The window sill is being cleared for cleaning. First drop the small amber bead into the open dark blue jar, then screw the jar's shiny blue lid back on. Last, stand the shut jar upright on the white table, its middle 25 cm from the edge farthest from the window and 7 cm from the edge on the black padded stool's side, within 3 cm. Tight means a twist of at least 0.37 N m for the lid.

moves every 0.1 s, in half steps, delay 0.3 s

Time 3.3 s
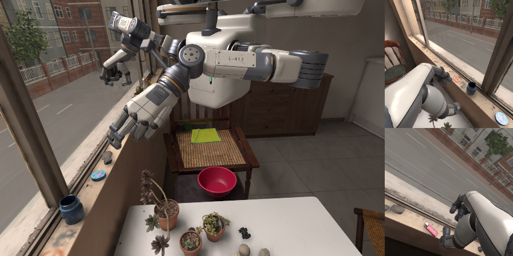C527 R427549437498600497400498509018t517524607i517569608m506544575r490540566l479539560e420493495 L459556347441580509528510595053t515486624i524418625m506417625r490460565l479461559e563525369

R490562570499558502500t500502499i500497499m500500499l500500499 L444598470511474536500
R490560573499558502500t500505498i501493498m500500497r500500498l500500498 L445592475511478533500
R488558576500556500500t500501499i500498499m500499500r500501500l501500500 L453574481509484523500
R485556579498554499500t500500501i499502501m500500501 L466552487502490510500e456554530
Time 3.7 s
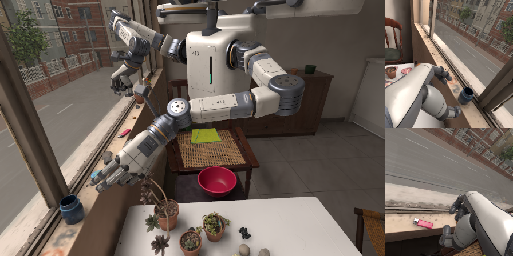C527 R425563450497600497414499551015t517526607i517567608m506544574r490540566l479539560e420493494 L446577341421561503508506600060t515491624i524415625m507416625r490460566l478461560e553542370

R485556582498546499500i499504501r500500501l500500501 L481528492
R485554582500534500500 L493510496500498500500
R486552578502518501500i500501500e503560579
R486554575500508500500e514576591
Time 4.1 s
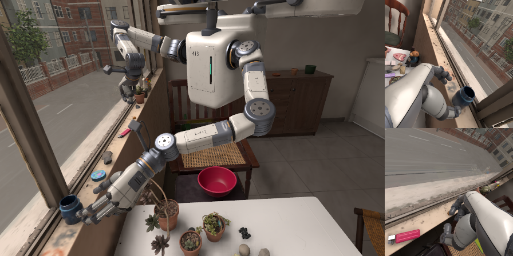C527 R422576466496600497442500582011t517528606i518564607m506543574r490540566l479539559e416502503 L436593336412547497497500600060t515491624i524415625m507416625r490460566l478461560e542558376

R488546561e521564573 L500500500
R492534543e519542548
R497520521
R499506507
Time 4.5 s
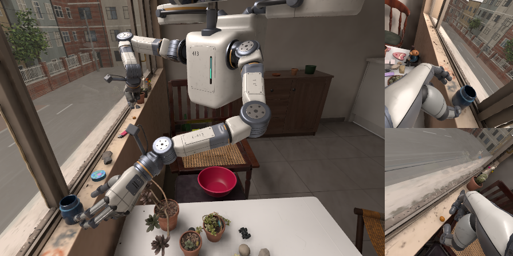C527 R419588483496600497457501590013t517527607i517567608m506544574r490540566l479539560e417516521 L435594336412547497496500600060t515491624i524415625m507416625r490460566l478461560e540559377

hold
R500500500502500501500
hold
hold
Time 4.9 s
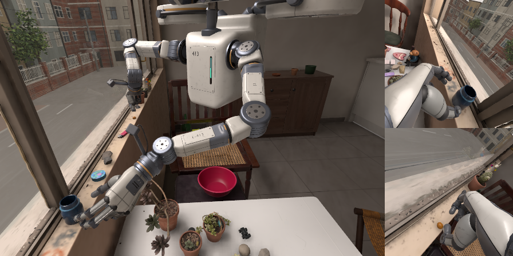C527 R418593490496600497457501590013t517527607i517567608m506544574r490540566l478539560e420522528 L435594336412547496496500600060t515491624i524415625m507416625r490460566l478461560e540559377

L490506502
L474516506
L464520506e461524524
L463516503
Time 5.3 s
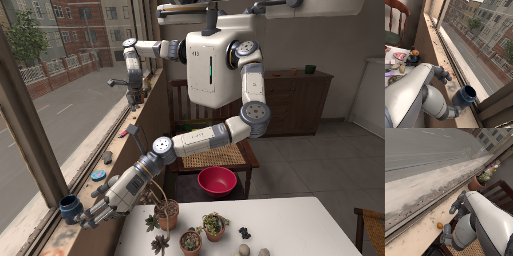C527 R418593490495600498457500590013t517527607i517567608m506544574r490540566l478539560e420521528 L435594336412547496496500600060t515491624i524415625m507416625r490460566l478461560e540559377

L467512501
L469504500
L479502500
hold
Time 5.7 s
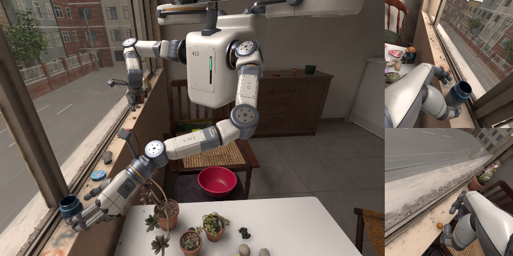C527 R418593490495600498457500590013t517527607i517567608m506544574r490540566l478539560e420521528 L429598337412547497496500600060t515491624i524415625m507416625r490460566l478461560e533562381

L498500499
hold
Lt500498500i500501500m500501500
Lt500495500i500505500m500505500
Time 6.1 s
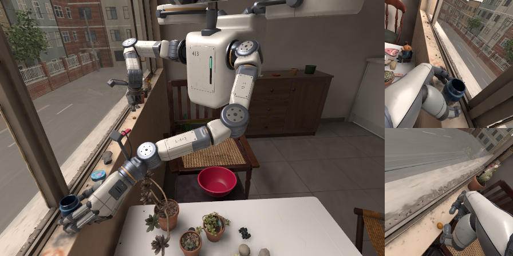C527 R418593490495600498457500590013t517527607i517567608m506544574r490540566l478539560e420521528 L424598337412547496496500600060t515491624i524415625m507416625r490460566l478461560e528562383

Lt500495500
Lt500495500i500505500m500505500
Lt500496500i500505500m500505500
Lt500496500i500505500m500505500
Lt500496500i500505500m500505500
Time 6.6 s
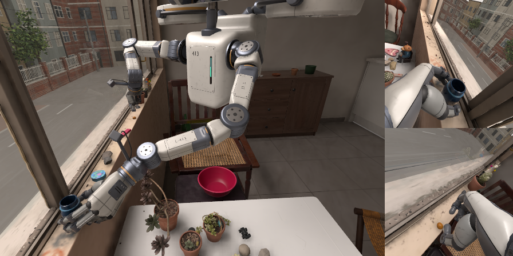C527 R418593490495600498457500590013t517527607i517567608m506544574r490540566l478539560e420521528 L424598337412547496496500600053t515487624i524419625m507419625r490460566l478461560e527562383

Lt500501500i500505500m499500500
Li500502500m500499500
Lt500490499i500503500m500505499r500500499l500500499
Lt501479496i499507498m500510497r500500497l501500497
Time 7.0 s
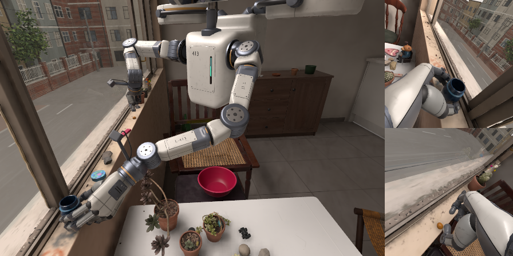C527 R418593490495600498457500590013t517527607i517567608m506544574r490540566l478539560e420521528 L424598337412547496496500600044t515484625i524425625m507424625r490460566l478461560e527562383

Lt502474494i499511497m500512496
Lr500500497l501499497
Lt501475494i499513498m499513497r500500497
Lr500500497l500500498
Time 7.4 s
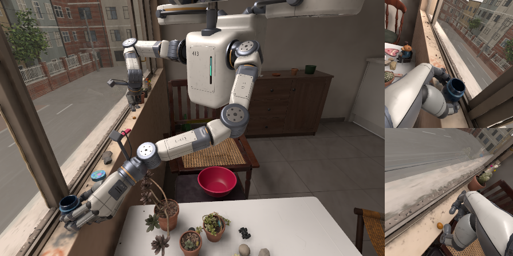C527 R418593490495600498457500590013t517527607i517567608m506544574r490540566l478539560e420521528 L424598337412547496496500600041t515482624i524427625m506425625r490460564l479461558e527562383

Lr500500497l500500498
hold
Lt502475494i498512497r500499497l500499498
R500514500
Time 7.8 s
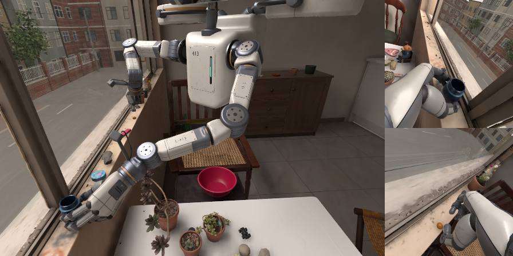C527 R418593490495600498457500590013t517527607i517567608m506544574r490540566l478539560e420521528 L424598337412547496496500600040t515482624i524427626m506426625r490460560l479460555e527562383

R503534500e495512490 Le498500499
R506542500e492520488 Lr499499498l500499498
R504540498e495520488 Le501504498
R503528500
Lr500498499
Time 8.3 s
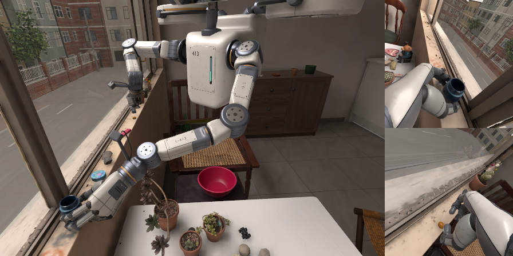C527 R418596490495600498457500590013t517527607i517567608m506544574r490540566l478539560e419522526 L424598337412547496496500600040t515482624i524427625m506426625r490459558l479459553e527562383

R500502500
hold
hold
R499502502
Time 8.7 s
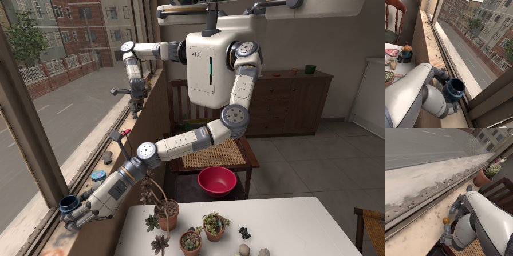C527 R419602489495600498457500590013t517527607i517567608m506544574r490540566l478539560e418525524 L424598337412547496496500600040t515482624i524427625m506426625r490458556l478458551e528563383

R499504502
R500506500
R500508500
R500510500
R500510500
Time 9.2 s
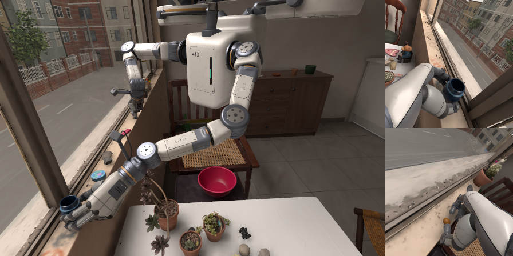C527 R419603490495600498457500590013t517527607i517567608m506544574r490540566l478539560e418525524 L424598337412547496496500600040t515482624i524427625m506426625r490457556l478458551e528563383

R500508500
R500506500
R500504500
R500500500
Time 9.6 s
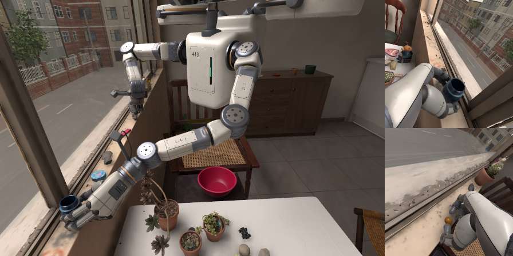C527 R419605490495600498457500590013t517527607i517567608m506544574r490540566l478539560e418526523 L424598337412547496496500600040t515482624i524427625m506426625r490457556l478458551e528563383

hold
hold
L500500500
hold
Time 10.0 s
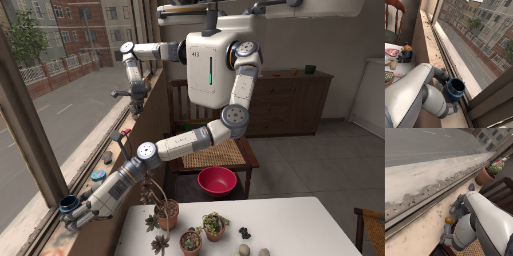C527 R419605490495600498457500590013t517527607i517567608m506544574r490540566l478539560e418526523 L424598337412547496496500600040t515482624i524427625m506426625r490457556l478458551e528563383

hold
hold
Rt501500500
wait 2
R498500496
R499498492
hold
R498502499
hold
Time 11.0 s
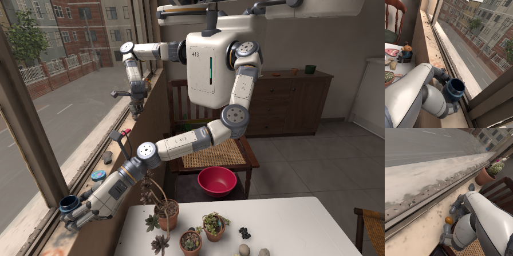C527 R419605489495600498457500590013t518527607i517567608m506544574r490540566l478539560e417526523 L424598337412547496496500600040t515482624i524427625m506426625r490457556l478458551e528563383

Rt500505500i501495500
hold
Ri501495500
Ri500495500
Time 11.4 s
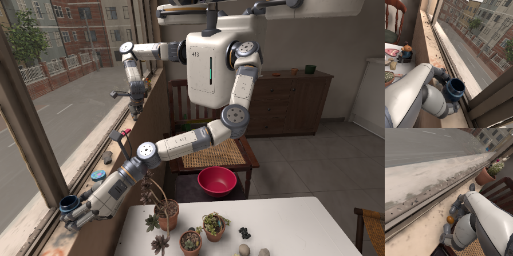C527 R418605488495600498457500590013t518527607i517567608m506544574r490540566l478539560e417526522 L424598337412547496496500600040t515482624i524427625m506426625r490457556l478458551e528563383

Rt500501500i500495500
Rt500502500i500495500
Rt500499499i500499499
Rt500501498i500499498m500500498r500501498l500501498
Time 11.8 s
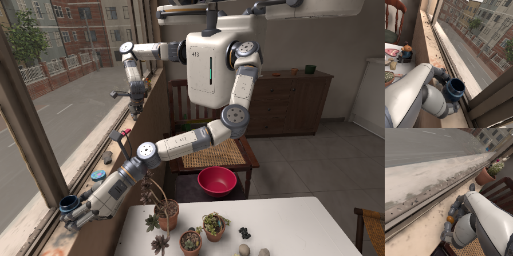C527 R418605488495600498457500590005t518532607i518561608m506544574r490540566l478539560e417526522 L424598337412547496496500600040t515482624i524427625m506426625r490457556l478458551e528563383

Rm500500497r500500497l501500497
Rt500503499i500497499m500500497r500500497l501500497
Rm500500497r500500497l500500498
Rm500500497l500501498
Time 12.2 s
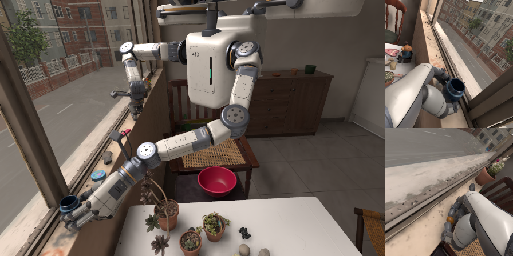C527 R418605489495600498457500590004t518532606i518559607m506544573r490540566l478539559e417526522 L424598337412547496496500600040t515482624i524427625m506426625r490457556l478458551e528563383

Rm500500497r500501498
Rl500501499
Rr499501498
hold
